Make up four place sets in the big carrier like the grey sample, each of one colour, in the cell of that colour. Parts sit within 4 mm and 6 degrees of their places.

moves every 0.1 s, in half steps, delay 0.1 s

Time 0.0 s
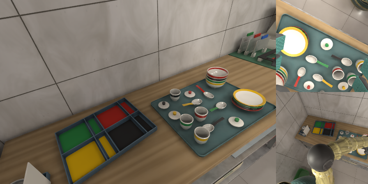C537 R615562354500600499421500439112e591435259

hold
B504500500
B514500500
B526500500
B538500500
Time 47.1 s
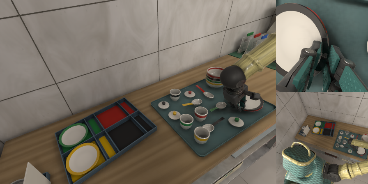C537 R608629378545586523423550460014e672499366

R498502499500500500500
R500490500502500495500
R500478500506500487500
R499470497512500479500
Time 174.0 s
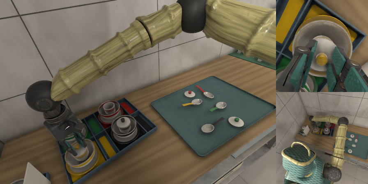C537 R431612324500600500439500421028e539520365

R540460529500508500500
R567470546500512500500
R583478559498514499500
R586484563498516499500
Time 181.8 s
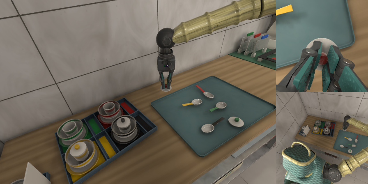C537 R523607404500600500401500511013e639517385

R396482469502488501500
R396484469499488502500
R398486468499488502500
R398488468501490503500
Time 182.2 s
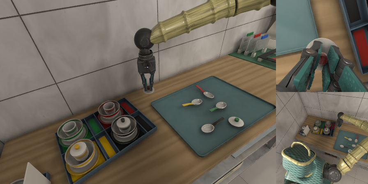C537 R500603397500600500400500502013e617513386

R398490469502490501500
R396492469500490500500
R396496469500490500500
R398502469502492501500
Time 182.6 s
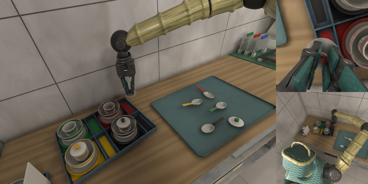C537 R477601391500600499400500494013e595512385

R400508468501492503500
R404512470501492503500
R425518477
R447520485501498503500
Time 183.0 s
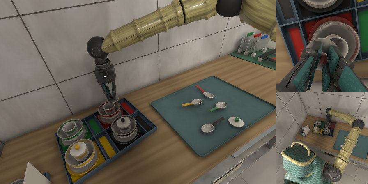C537 R455604384500600500401500488013e573515381

R475514493
R494504499
hold
hold
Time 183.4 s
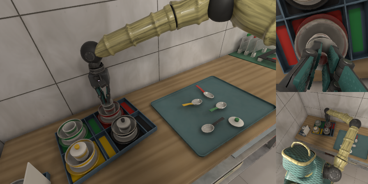C537 R450606383499600500401499488013e566517379

hold
hold
R502500501
R501500503
hold
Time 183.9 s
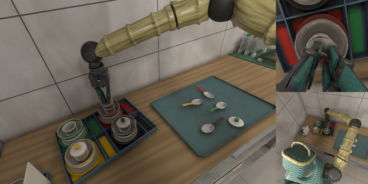C537 R450606383499600500401499488013e566517379

hold
hold
R503510497501498498500
R503520497
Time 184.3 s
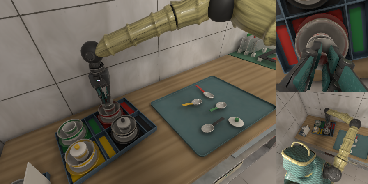C537 R450607384499600500401499488013e566518379

R503520499
R500516500
R501512498
R501508498
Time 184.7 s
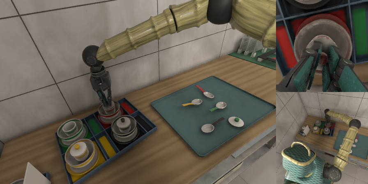C537 R451611383500600500401500487013e566519379

R500504500
R500502500500500500515
hold
hold
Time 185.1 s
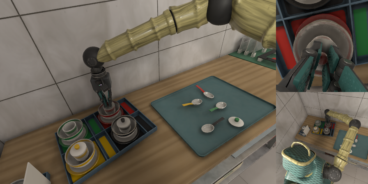C537 R451612383500600500401500487018e566520380

hold
hold
hold
R504480500
R516462498500502500500
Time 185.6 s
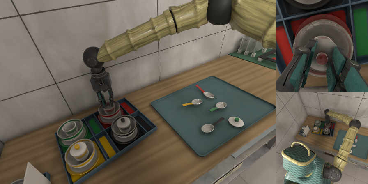C537 R451612383500600500401500487028e566520380

R550460492500508500500
R584470485498514499500
R601480484498520499500
R606488484500522500500
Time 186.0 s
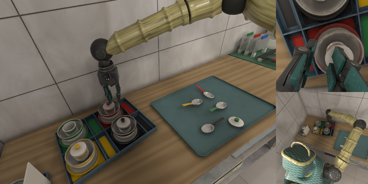C537 R464604381500600500400500495028e577514382

R607494482500522500500
R609498483499522497508
R609502483499524497500
R609504483498528499500e600498506
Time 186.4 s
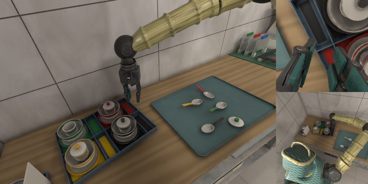C537 R487603377500600501401499512037e599508385

R609504483498530499500e604504503
R610506484499530497500
R611508482499530497500
R609510481498532499500
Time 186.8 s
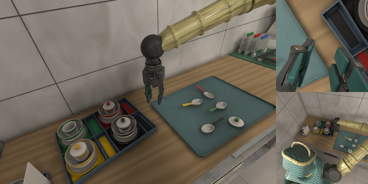C537 R512604373499600501406499534036e622508385

R609510483498532499500
R609512483499532497500
R607514482499532497500
R607514482499532497500
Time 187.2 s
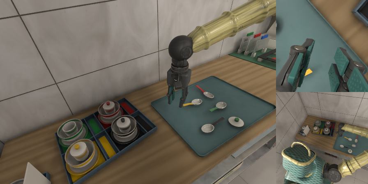C537 R538607369499600500418499558036e652512379

R609516483499530497500e616540466
R609516483499528497500e618554461
R609518483499526497500
R607520482499526497500
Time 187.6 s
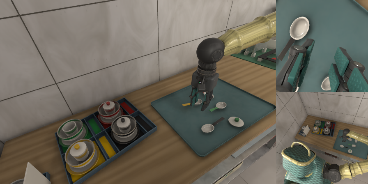C537 R562610365499600500433500574036e679523370

R604522483501524498500
R601524484501522498500
R598526482499520497500
R592528484499518497500
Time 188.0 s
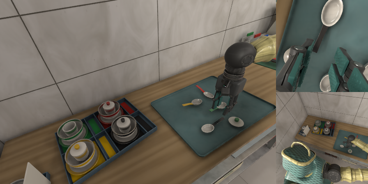C537 R582615361499600500445500583036e698536358

R578528487501516498500
R561526490501512498500
R538518493499506497500
hold
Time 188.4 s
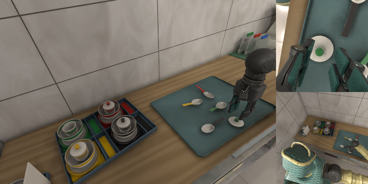C537 R598620359499600500454500589036e715555340

hold
R499516502
R502530501
R500534500
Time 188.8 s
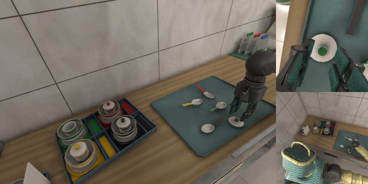C537 R598623359500600500454501589036e716557338

R500530500
R498524499
R499518497
hold
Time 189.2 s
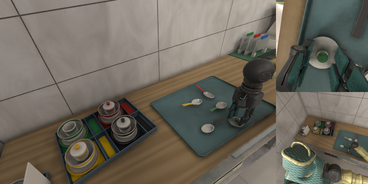C537 R598630359500600499454501589036e716556339

R500500500502500501500
R500498500502500501464
hold
hold
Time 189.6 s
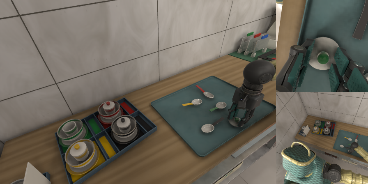C537 R599630359500600500454500589033e716556339

hold
R498500499
hold
R500498500
R500484500
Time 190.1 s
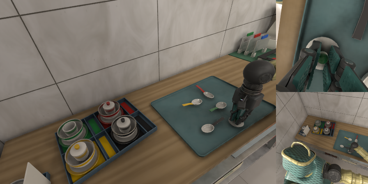C537 R598630359500600500454500589015e716556339

R498470499
R499460497
R499460497
R498474499
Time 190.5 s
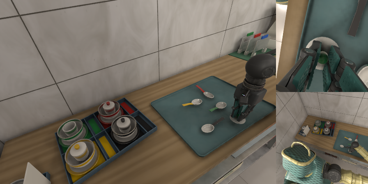C537 R599623359500600500454499589015e717557338

hold
hold
hold
R478484499500498500500
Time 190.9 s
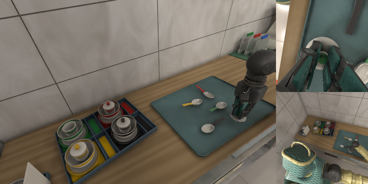C537 R598622359500600500454500589015e716557338

R453468497500496500500
R428460498501490498500
R411460497500486500500e417408588
R401464495499486502500e402408585
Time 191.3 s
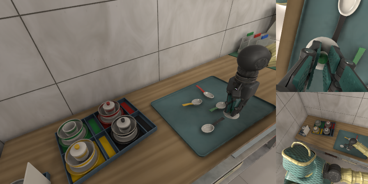C537 R584614359501600501448500585015e703541354

R400470494499486502500e390414580
R397472495499484502500
R394476496499482502500
R392476496499480502500
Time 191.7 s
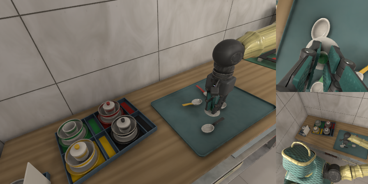C537 R565609358501600500440500580015e684526367

R392478496499480502500
R392480496499480502500
R390482497499478502500e385462532
R390484497501478503500e386472525
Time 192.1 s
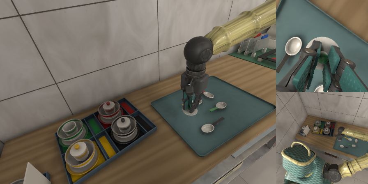C537 R541604357501600500428501569015e656511378

R392486497501478503500e386478519
R392486496499476502500
R392488496499474502500
R392490497501474503500
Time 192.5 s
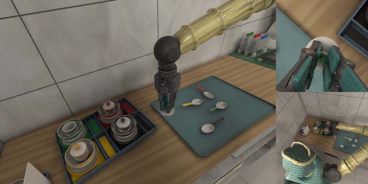C537 R514601357501600500415501553015e624505383

R390488497501474503500
R392490497499476502500
R392492497501476503500
R392494497501476503500
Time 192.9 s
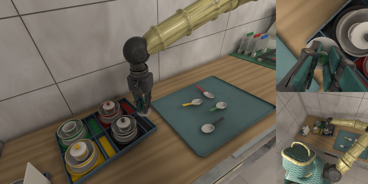C537 R493599356501600500408501538015e606503383

R392496497501476503500
R392496497499476502500
R392498497502478501500
R391500499502478501500
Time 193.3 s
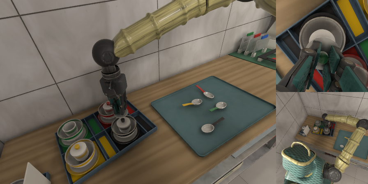C537 R466598356501600500402501519015e578506380

R390502497501480503500
R392502497501480503500
R393506500501480503500
R393510500501482503500
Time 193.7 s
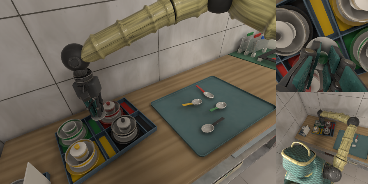C537 R445599355501600500400501505015e561510375

R393514498501484503500
R395518499502484501500
R400522499502486501500
R419528499501488503500
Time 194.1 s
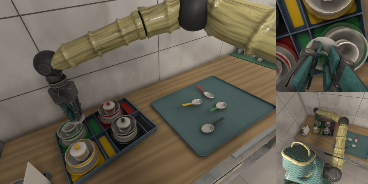C537 R421603354501600499400501493015e540518366

R440528502503492503500
R470516504503496503500
R492506503
R500500504
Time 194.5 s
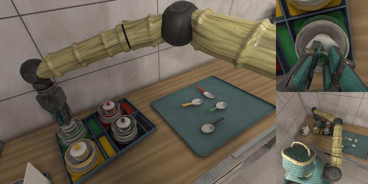C537 R410607354500600500401500487015e528526358

hold
hold
hold
R502508501
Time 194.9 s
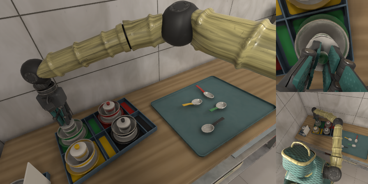C537 R410607354500600500401500487015e528526358

R499516502
R499518502
R500514500
R500508500
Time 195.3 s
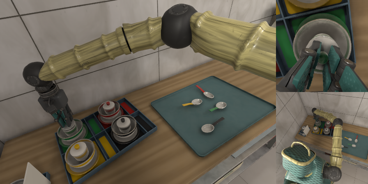C537 R410611355500600500401500488015e527528358

R500504500
R500504500
R501504498498500499513
hold
